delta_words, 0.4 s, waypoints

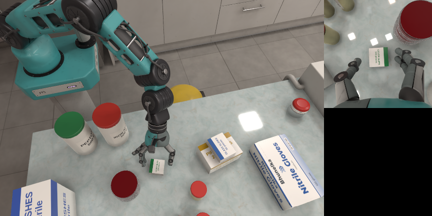R -49 715 249, -6 84 -53, -99 1 12, 73, tips 0 -45 122, 19 42 123, 0 43 124, -19 85 110. Camera 764, -4 84 54, 100 5 0

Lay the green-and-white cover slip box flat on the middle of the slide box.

R left 3 down 7 near 1 tipaway 0t500502500i500498500m500499499r500502498
